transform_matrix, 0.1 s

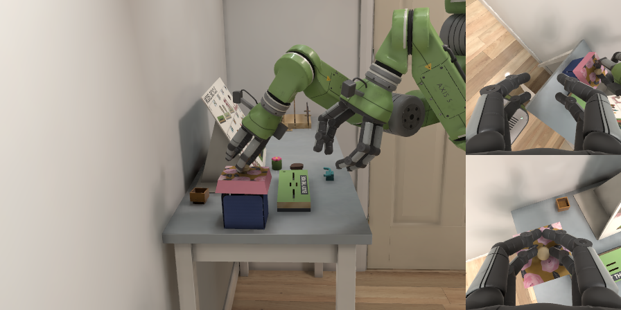R 658 30 146, 54 -20 -82, -35 -94 0, 0, tips 18 -9 143, 18 6 142, -18 16 146, -18 -17 146. L 459 192 200, 50 -1 -87, 60 -72 35, 42, tips 18 29 147, 18 -29 146, -18 -29 146, -18 30 147. Base. Camera 567 1075 457, 9 -96 -27, -100 -8 -5
right matrix: 0.768 -0.347 0.538 0.658 -0.285 -0.938 -0.198 0.030 0.573 -0.002 -0.819 0.146; gripper: 0.000; thumb: 0.018 -0.009 0.143; index: 0.018 0.006 0.142; middle: -0.018 0.016 0.146; ring: -0.018 -0.017 0.146
left matrix: 0.628 0.597 0.499 0.459 0.693 -0.721 -0.009 0.192 0.354 0.352 -0.866 0.200; gripper: 0.042; thumb: 0.018 0.029 0.147; index: 0.018 -0.029 0.146; middle: -0.018 -0.029 0.146; ring: -0.018 0.030 0.147
base: 0.000 0.000 0.000

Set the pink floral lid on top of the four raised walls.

right matrix: 0.768 -0.346 0.538 0.658 -0.284 -0.938 -0.197 0.030 0.573 -0.002 -0.819 0.138; gripper: 0.012; thumb: 0.019 -0.013 0.145; index: 0.018 0.012 0.144; middle: -0.018 0.009 0.144; ring: -0.018 -0.010 0.144
left matrix: 0.628 0.597 0.499 0.459 0.693 -0.721 -0.008 0.192 0.355 0.351 -0.867 0.200; gripper: 0.043; ring: -0.018 0.029 0.147
